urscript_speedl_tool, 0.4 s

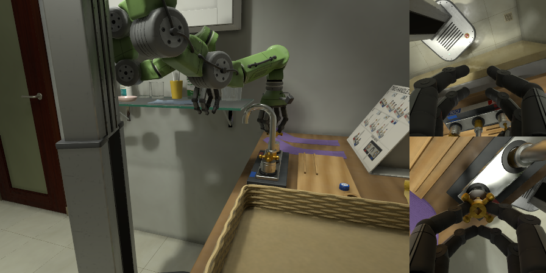R 244 225 912, 0 100 0, -89 0 -45, 17, tips 19 -16 146, 18 17 146, -18 6 142, -18 -6 142. L 5 154 968, 0 100 0, 64 0 77, 24, tips 18 20 147, 18 -20 147, -18 -20 147, -18 20 147. Base. Camera 345, 0 26 97, 100 1 0

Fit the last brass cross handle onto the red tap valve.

speedl(in_tool([0.001, 0.001, 0.024, -0.01, 0.00, -0.01]), a=5) # right
rq_move(249) # right
set_thumb([0.000, 0.000, 0.000]) # right
set_index([0.000, 0.000, 0.000]) # right
set_middle([0.000, 0.000, 0.000]) # right
set_ring([0.000, 0.000, 0.000]) # right
speedl(in_tool([0.000, 0.000, 0.000, 0.00, 0.00, 0.00]), a=5) # left
rq_move(206) # left
set_thumb([0.000, 0.000, 0.000]) # left
set_index([0.000, 0.000, 0.000]) # left
set_middle([0.000, 0.000, 0.000]) # left
set_ring([0.000, 0.000, 0.000]) # left
set_base([0.000, 0.000, 0.000])
